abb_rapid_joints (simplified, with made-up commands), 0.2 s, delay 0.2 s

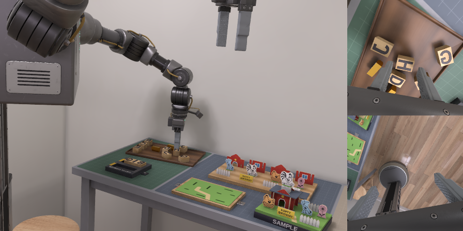R joints -30 143 53 109 -80 43 151, 449 -317 519, 0 0 -100, 0 -100 0, 110. L joints 75 48 -105 72 -62 -2 99, 532 459 54, 0 0 -100, -28 -96 0, 48. Torso joints 881. Base. Camera 174 -1099 548, 20 95 -23, 98 -19 7
T_ROB_R: MoveAbsJ [-30.4,143.3,53.1,109.4,-79.9,43.5,151.1], v10, fine, tool0;
T_ROB_R: g_MoveTo 110.0;
T_ROB_L: MoveAbsJ [75.0,48.0,-104.5,71.9,-62.4,-1.9,98.6], v10, fine, tool0;
T_ROB_L: g_MoveTo 47.7;
Set_torso [881.2];
Set_base [0.0,0.0,0.0];

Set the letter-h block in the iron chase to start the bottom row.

T_ROB_L: MoveAbsJ [72.9,46.9,-104.7,69.1,-60.4,-1.7,97.2], v60, fine, tool0;
Set_base [0.1,0.0,0.0];
